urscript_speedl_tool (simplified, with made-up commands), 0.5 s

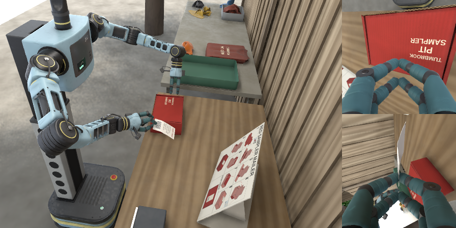R -41 799 946, 82 28 51, -35 94 3, 0, tips 19 -5 130, 19 5 130, -19 3 130, -19 -6 130. L 67 819 1235, -3 90 -43, 7 43 90, 0, tips 18 5 131, 19 -7 131, -19 -7 131, -19 6 131. Base. Camera 1770, 4 62 78, 100 -6 0

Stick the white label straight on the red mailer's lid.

right: speedl(in_tool([-0.224, 0.012, 0.145, 0.00, -0.01, -0.01]), a=5)
right: rq_move(255)
right: set_thumb([0.000, 0.000, 0.000])
right: set_index([0.000, 0.000, 0.000])
right: set_middle([0.000, 0.000, 0.000])
right: set_ring([0.000, 0.000, 0.000])
left: speedl(in_tool([0.000, 0.001, 0.000, 0.00, 0.00, 0.00]), a=5)
left: rq_move(255)
left: set_thumb([0.000, 0.002, -0.001])
left: set_index([0.000, 0.000, 0.000])
left: set_middle([0.000, 0.000, 0.000])
left: set_ring([0.000, 0.000, 0.000])
set_base([0.000, 0.000, 0.000])
